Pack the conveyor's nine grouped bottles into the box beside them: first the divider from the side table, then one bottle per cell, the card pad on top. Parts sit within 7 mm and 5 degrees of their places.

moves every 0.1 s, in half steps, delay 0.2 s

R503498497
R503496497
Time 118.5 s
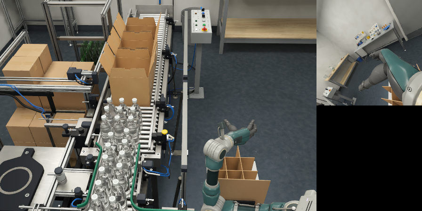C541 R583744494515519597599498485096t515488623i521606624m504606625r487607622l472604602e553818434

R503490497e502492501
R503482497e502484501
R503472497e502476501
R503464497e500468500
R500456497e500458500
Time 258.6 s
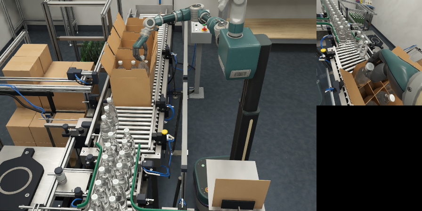C541 R468769671515594470420494441017t515533623i522564626m503565625r487560622l472562609e558721724

R495548493504498495500
R497552495503500497500
R500560497i498482493
R498566499501500498500
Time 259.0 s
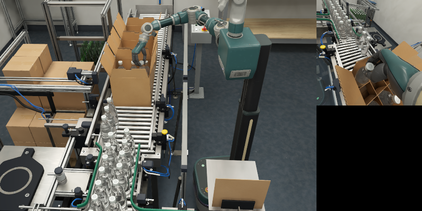C541 R466779670519594472420498440017t515533623i522564626m503565625r487560622l472562609e554724722

R498566499
R498560499t505526489e482518488
R501544498
R501528498
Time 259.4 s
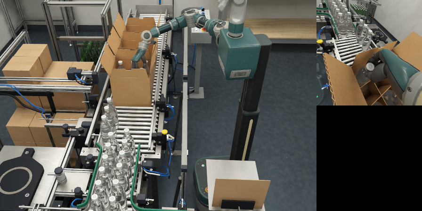C541 R466793670521594473420500440017t514532623i520564625m503565624r487560622l472562609e551729720

R503518497
R503512500t504527489i500481493m501490496
R507504498
R513500497
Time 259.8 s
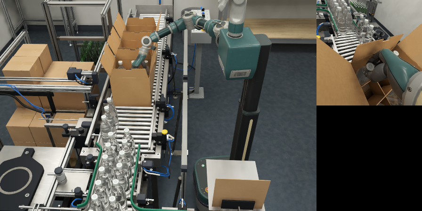C541 R465802669521594473420500440017t515532623i520564625m503565624r487560622l472562609e549731718

R514500496
R513504497t502521492i499486495m501493497
Rt501507498i500495499m500498499
R507502498t500499500i500501500m500501500r500501500l500501500
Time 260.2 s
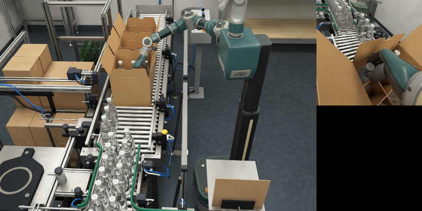C541 R466803669520594473420500440016t516532623i521563625m503564624r487560622l472562609e550732719

Rt500499500i500501500m500501500r500502500l500502500
Rt500499500i500502500m500502500r500503500l500503500
Rt500499500i500502500m500502500r500503500l500503500
Rt500493500i500505500m500506501r500507500l500507500
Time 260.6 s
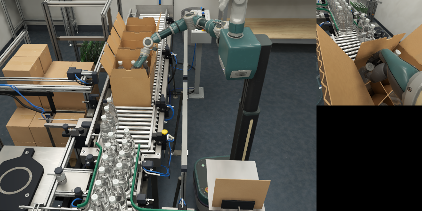C541 R467803669520594473420500440020t516530624i521565626m503566624r487561622l472563609e550732719

Rt500491500i500506500m500507501r500510500l500510500
Rm501505501
Rt499497500m501501500
hold
